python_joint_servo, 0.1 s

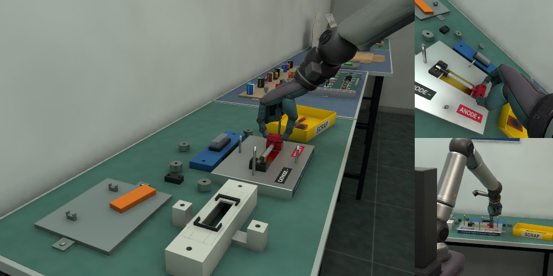R joints 18 26 2 98 35 27 -55, 595 -88 60, 0 0 -100, 98 19 0, 19, tips 14 23 124, 15 68 125, 7 45 63, -11 43 56, -22 42 50. Torso joints 556. Camera 269 613 346, 56 -75 -36, -80 -60 0
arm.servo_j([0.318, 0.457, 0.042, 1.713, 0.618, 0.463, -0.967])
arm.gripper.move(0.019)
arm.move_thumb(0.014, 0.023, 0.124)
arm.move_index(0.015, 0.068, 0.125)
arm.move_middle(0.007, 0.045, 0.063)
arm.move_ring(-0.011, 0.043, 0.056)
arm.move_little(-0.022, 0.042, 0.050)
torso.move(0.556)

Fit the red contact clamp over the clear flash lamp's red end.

arm.servo_j([0.322, 0.462, 0.047, 1.715, 0.622, 0.457, -0.975])
arm.gripper.move(0.003)
arm.move_thumb(0.016, 0.041, 0.120)
arm.move_index(0.018, 0.049, 0.120)
arm.move_ring(-0.011, 0.044, 0.055)
